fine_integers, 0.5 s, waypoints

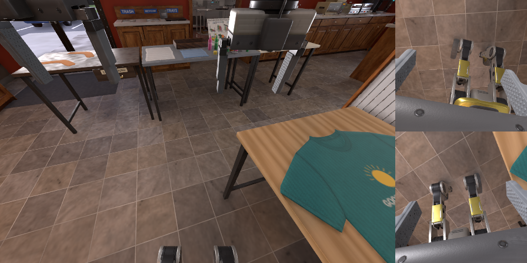R 391 -108 1120, 0 0 -100, 0 -100 0, 110. L 351 203 1160, 0 0 -100, 0 -100 0, 110. Base. Head 0 45. Camera 124 0 1254, 71 0 -71, 0 -100 0
39138,-10782,111957,-31412,10,52,11000,35148,20267,115967,31407,-5,-44,11000,0,0,0,7,7857

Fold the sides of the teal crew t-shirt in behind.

38911,-10778,112062,-31414,8,-9,11000,34887,20265,116051,31405,-9,18,11000,227,-1,-434,7,7980
